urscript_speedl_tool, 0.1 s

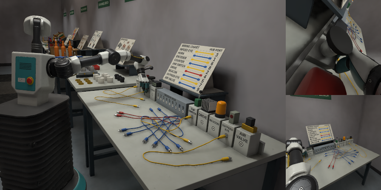R 29 469 1654, -4 100 -2, 40 0 -91, 9, tips 11 35 124, 22 58 125, 6 59 125, -10 43 56, -22 42 51. Base. Camera 522, 1 29 96, 100 -3 0

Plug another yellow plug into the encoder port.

speedl(in_tool([-0.019, 0.001, 0.002, 0.01, 0.11, 0.00]), a=5)
rq_move(255)
set_thumb([0.000, 0.000, 0.000])
set_index([0.000, 0.000, 0.000])
set_middle([0.000, 0.000, 0.000])
set_ring([0.000, 0.000, 0.000])
set_little([0.000, 0.000, 0.000])
set_base([0.000, 0.000, 0.00])
